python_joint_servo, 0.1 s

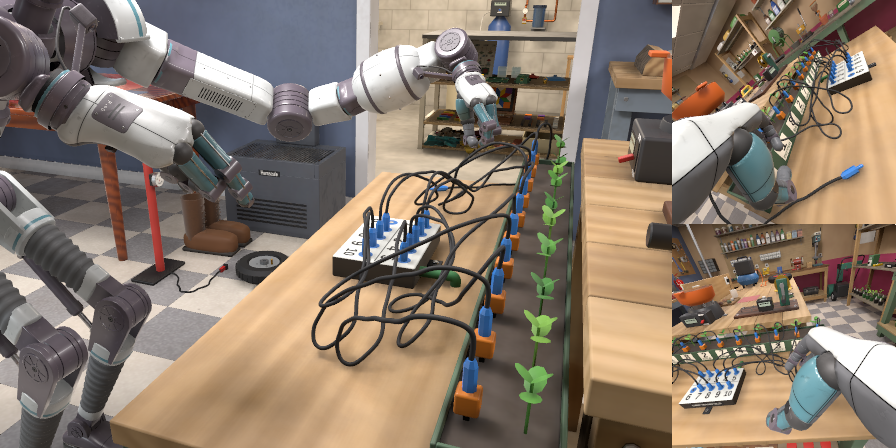R joints 61 65 -9 124 68 -65 67, 702 -296 196, 17 62 -76, 97 -25 1, 50, tips 21 9 154, 21 106 155, 9 55 93. L joints 87 40 -16 69 82 -80 -54, 915 407 98, 22 -17 -96, -54 80 -26, 16, tips 24 -33 134, 25 -84 135, 9 -54 93. Torso joints 283. Base. Camera 1084 -857 409, -35 86 -37, 93 37 0
right.servo_j([1.060, 1.129, -0.152, 2.163, 1.190, -1.142, 1.169])
right.gripper.move(0.050)
right.move_thumb(0.021, 0.009, 0.154)
right.move_index(0.021, 0.106, 0.155)
right.move_middle(0.009, 0.055, 0.093)
left.servo_j([1.520, 0.694, -0.278, 1.199, 1.428, -1.397, -0.936])
left.gripper.move(0.016)
left.move_thumb(0.024, -0.033, 0.134)
left.move_index(0.025, -0.084, 0.135)
left.move_middle(0.009, -0.054, 0.093)
torso.move(0.283)
base.move(0.000, 0.000, 0.000)

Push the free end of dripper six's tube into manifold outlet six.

right.move_thumb(0.022, 0.009, 0.153)
right.move_middle(0.009, 0.055, 0.092)
left.servo_j([1.553, 0.681, -0.296, 1.131, 1.451, -1.481, -0.833])
left.move_thumb(0.024, -0.032, 0.133)
left.move_index(0.025, -0.085, 0.135)
